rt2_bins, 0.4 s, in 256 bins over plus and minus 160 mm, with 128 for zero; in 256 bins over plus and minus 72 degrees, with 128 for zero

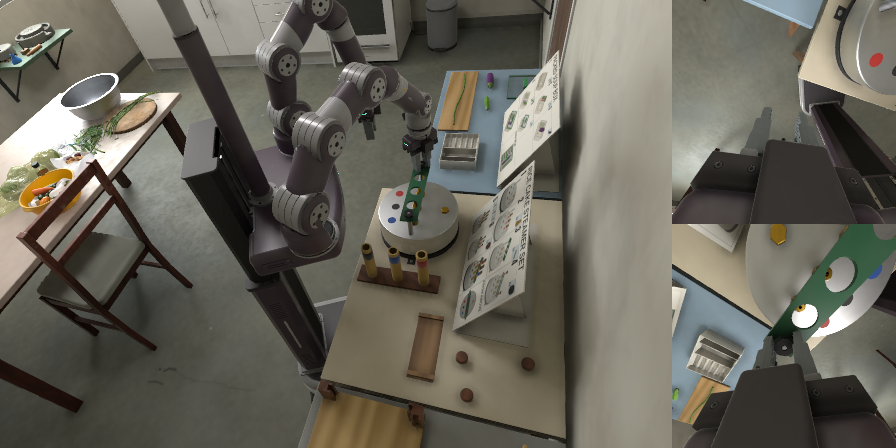R 412 124 195, 0 -1 -100, -93 -36 1, 27. L 291 306 228, 0 -1 -100, -31 -95 1, 36. Base. Camera 181 -862 1116, -6 67 -74, 97 -15 -21

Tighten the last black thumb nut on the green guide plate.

0 128 128 128 129 128 43 156 128 128 128 128 128 128 158 128 128 128
